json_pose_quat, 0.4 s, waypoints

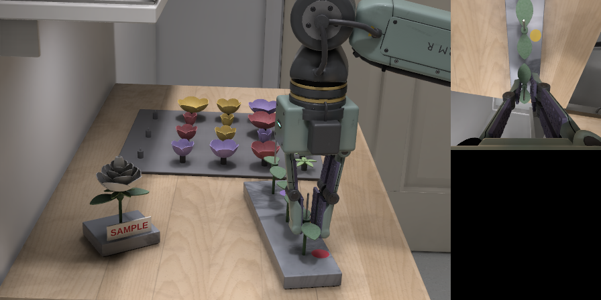R 604 327 920, 0 0 -100, -99 -17 0, 17. Base. Camera 702 1134 1327, 0 -93 -37, -100 -1 3
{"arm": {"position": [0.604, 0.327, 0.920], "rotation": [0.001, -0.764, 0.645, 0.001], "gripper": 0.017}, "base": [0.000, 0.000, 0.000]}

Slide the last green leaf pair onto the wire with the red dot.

{"arm": {"gripper": 0.036}}
